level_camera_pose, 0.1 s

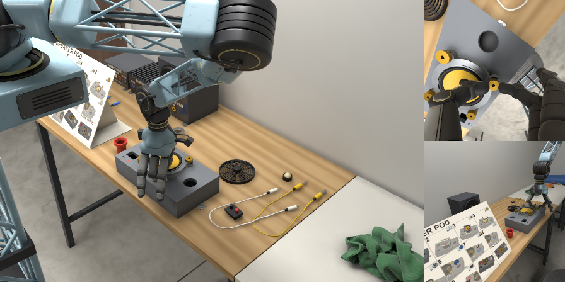R -148 895 1099, 1 100 3, -29 3 -96, 16, tips 0 -22 159, 30 95 176, 0 18 160, -30 94 176. Base. Camera 996, 0 58 82, 100 0 0
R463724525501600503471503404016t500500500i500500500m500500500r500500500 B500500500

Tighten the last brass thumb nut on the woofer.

R464725525501600502457502410001t500527481m500460468
